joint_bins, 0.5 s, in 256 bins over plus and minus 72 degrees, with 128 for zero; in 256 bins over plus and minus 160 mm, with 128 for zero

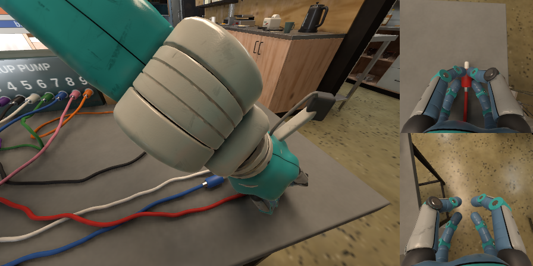R joints 115 106 -117 119 -95 45 -14, 469 -449 237, 59 6 -80, -49 -76 -42, 25, tips 0 -19 123, 19 0 123, 0 19 123, -19 0 123. L joints 85 16 -103 114 -153 48 32, 301 -112 20, 25 -60 -76, -46 -77 45, 17, tips 0 11 123, 10 0 124, 0 -20 123, -20 0 123. Torso joints 444. Base. Head 3 39. Camera 162 4 227, 78 4 -63, 5 -100 0

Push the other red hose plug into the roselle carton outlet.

128 128 128 128 128 128 128 51 128 128 128 128 128 128 128 128 128 128 128 128 136 132 134 135 138 131 127 0 128 118 123 116 128 119 128 142 120 142 128 121 128 128 128 128 128 128
